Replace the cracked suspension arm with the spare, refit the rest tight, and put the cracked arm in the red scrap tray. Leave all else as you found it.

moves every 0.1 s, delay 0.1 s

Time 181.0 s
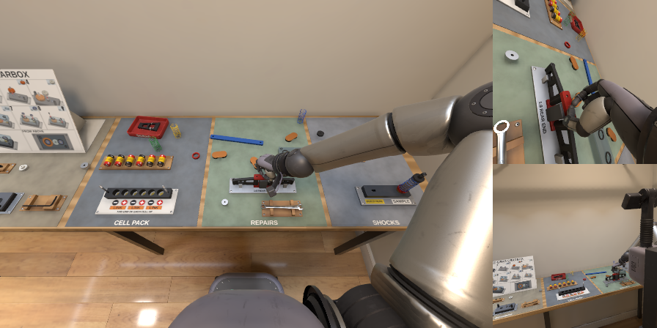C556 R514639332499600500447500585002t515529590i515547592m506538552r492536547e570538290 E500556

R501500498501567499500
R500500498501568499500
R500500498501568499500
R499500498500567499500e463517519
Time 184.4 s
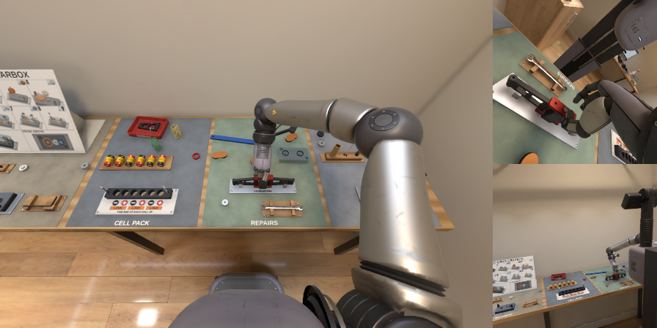C556 R514635331500600500487500401009t514524590i515554592m506537560r492534553e557560304 E500556

Rm499500501
R500499499r500500501
hold
Rm500500501
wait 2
R500499498
R503499495500499500500
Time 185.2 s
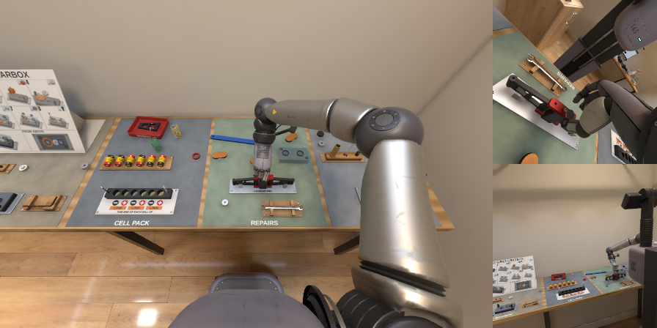C556 R514635330500600500487500401009t515524590i515555592m505537562r492534555e557560304 E500556

R509498487500497500500
R516498479499496500500
R522501471499495500500
R526505467498494500500
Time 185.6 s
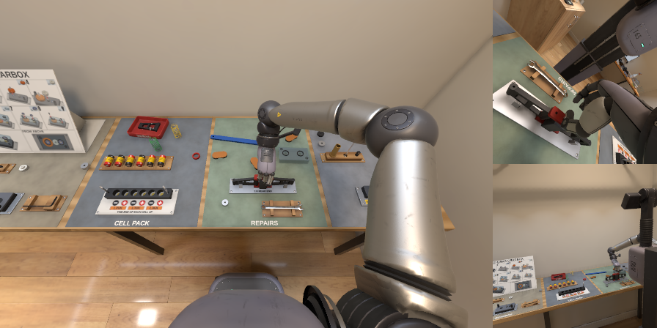C556 R518635326500600499490499401009t515524590i515555592m505537562r492534555e560559303 E500556

R526510467498494500500
R525514468498495500500
R523516471499496500500
R520515474499497500500
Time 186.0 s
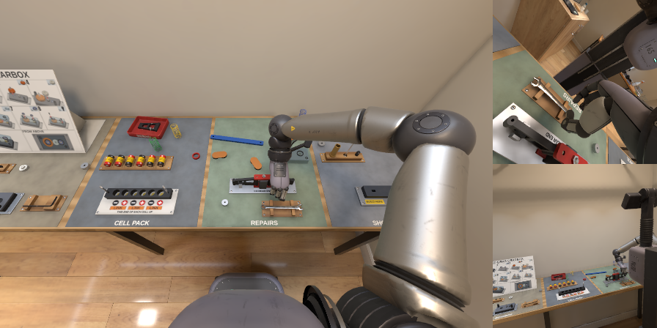C556 R526638315500600497496497400009t515524590i515555592m505537562r492534555e569557299 E500556

R514511481
R508506488499498499500
hold
R501501498
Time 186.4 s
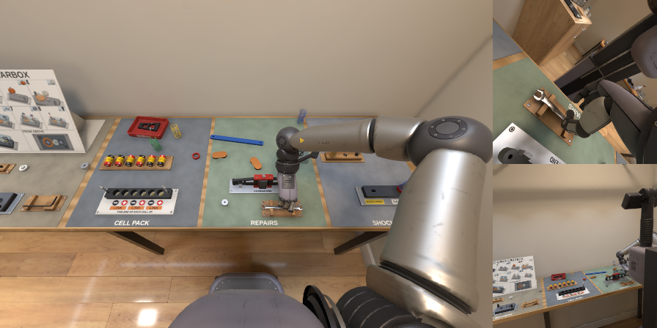C556 R531642310500600497499497400009t515524590i515555592m505537562r492534555e574558296 E500556

R500500499500500500500
hold
hold
hold
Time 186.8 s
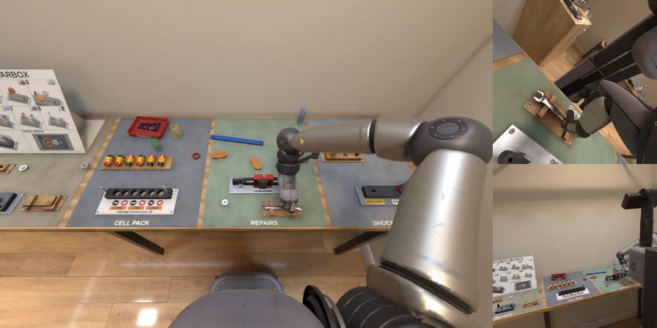C556 R532642309500600496499496400009t515524590i515555592m505537562r492534555e575558296 E500556

Rt500500501i500501501
Rt500495507i499508509m500501510
Rt500482514i499520514m499509527
Rt499473513i504527512m499533540
Rt500472506i504524504m500550532
Rt498481500i505515499m501545517
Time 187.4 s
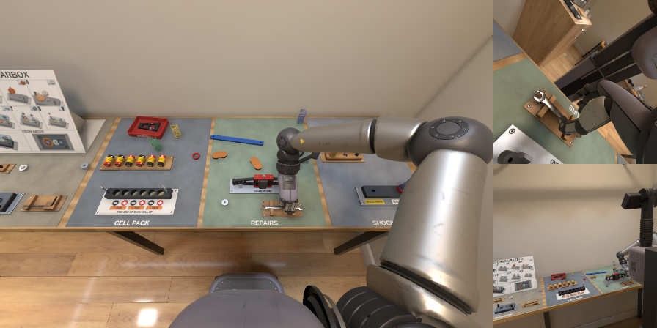C556 R532642309500600496499496400038t514509603i514574606m504544589r492534555e575558296 E500556

Rt499490498i503507498m501524502
Rm501510500
hold
hold
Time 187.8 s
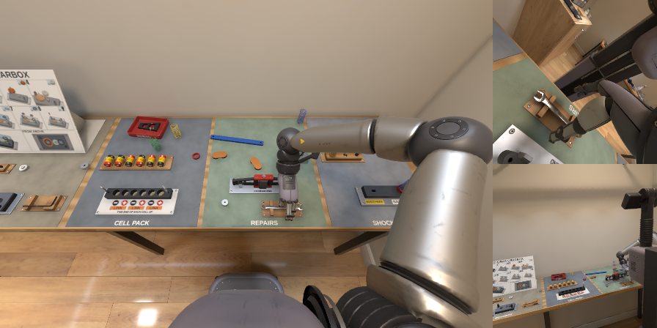C556 R532642309500600496499496400081t513490603i519589604m505587605r492534555e575558296 E500556

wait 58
Rt500510501i500495501m500495499
Rt500517501i500488501m500488499
Rt500516501i500487501m500489500
Rt500514500i500488500m500487500
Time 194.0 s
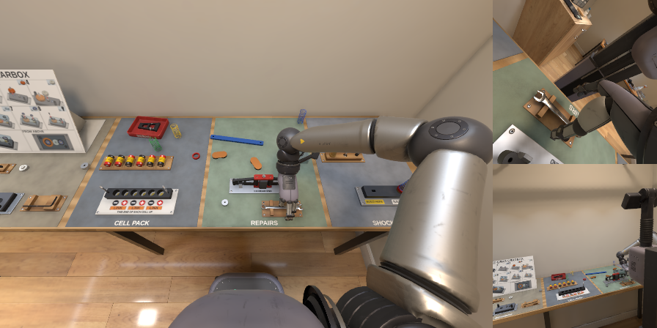C556 R532642309500600496499496400074t513498604i520584605m505585605r492534555e575558296 E500556

Rt500513500i500489500m500487500
Rt499513500i500489500m500488500
Rt500513500i500489500m500488500
Rt500509500i500488500m500488500
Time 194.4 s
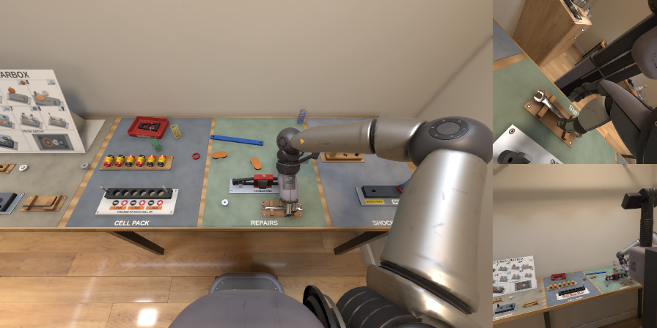C556 R532642309500600496499496400042t513514604i520569606m505569605r492534555e575558296 E500556

Rt500502500i500492500m500489500
Rt500502500i500494500m500495500
Rt500499500i500498500m500499500
Rt500505499i500497499m500499499r500500499
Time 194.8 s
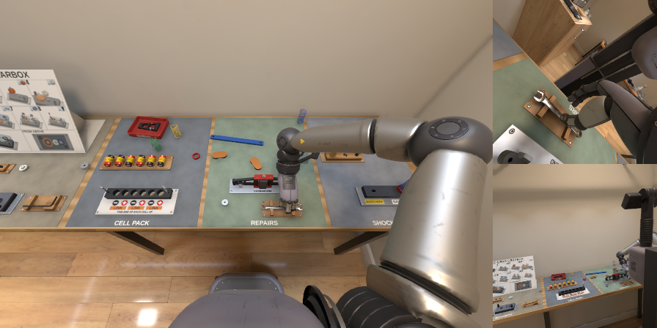C556 R532642309500600496499496400024t513521604i520558606m505557605r492534555e575558296 E500556

Rt500502500i500498500m500498500r500500501
Rt500503499i500497499r500500499
Rt500505499i500496499m500496499r500500498
Rt500501500i500499500m500499500r500500499
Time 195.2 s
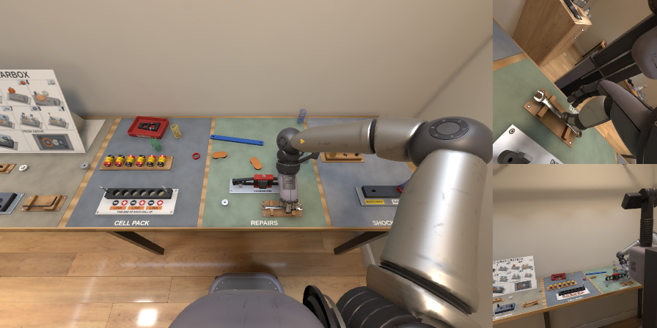C556 R532642309500600496499496400019t513524604i520555605m505555605r492534555e575558296 E500556

Rt500498501i500502501m500501500r500500501
R499500499
R499502499
R499506499500499500500
R499510500
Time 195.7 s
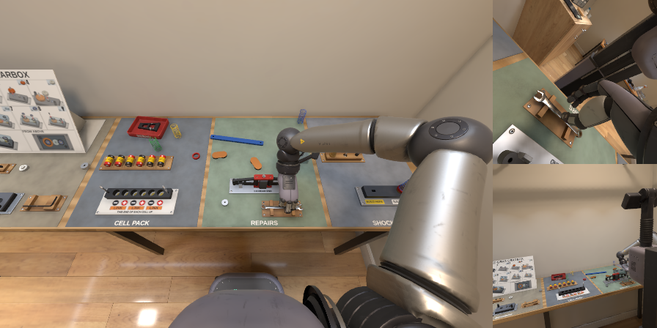C556 R532642309500600496499496400019t513524604i520555606m505555605r492534555e575558296 E500556

R498514500
R498516499500498500500
R499515499
R499513499
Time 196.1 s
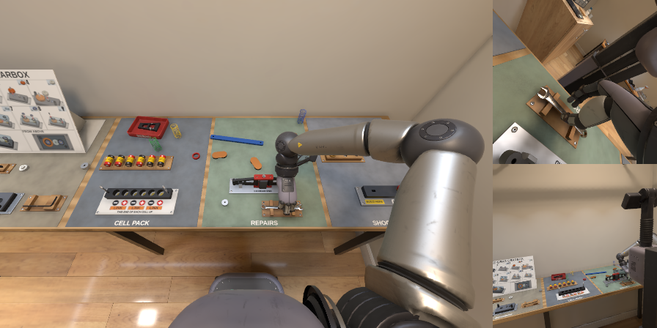C556 R531647309500600496500496400020t513524604i520556606m505556605r492534555e574560297 E500556

R499512499
R499510499
R499508500
R499506500
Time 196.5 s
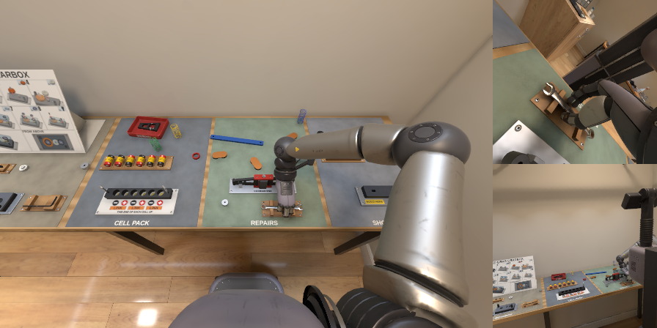C556 R531651309500600496501496400020t513524604i520556606m505556605r492534555e572563299 E500556

hold
R499502499
hold
hold
